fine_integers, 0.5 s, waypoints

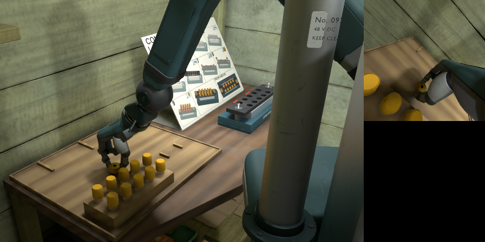R 299 489 33, 0 0 -100, 46 89 0, 14, tips 15 27 124, 16 67 125, 7 43 68. Base. Camera -421 262 515, 89 8 -44, 10 -100 1
29868,48860,3296,-7519,-30497,-10,1360,1497,2657,12401,1571,6695,12519,662,4340,6799,0,0,0

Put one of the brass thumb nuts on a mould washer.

34258,45114,7883,-9139,-30070,-51,55,1531,3438,12203,1613,5897,12307,667,4445,6312,2,0,2
